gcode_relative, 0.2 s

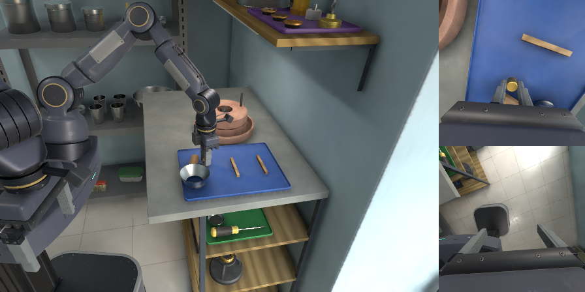R 291 -308 231, 0 0 -100, 0 -100 0, 110. L 515 206 26, 0 0 -100, 46 -89 0, 23. Camera 585 -634 653, -2 83 -56, 100 5 3

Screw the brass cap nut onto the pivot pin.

T2 G91 G1 X0.6 Y1.1 Z13.9 A0.0 B0.1 C0.5 S17.8
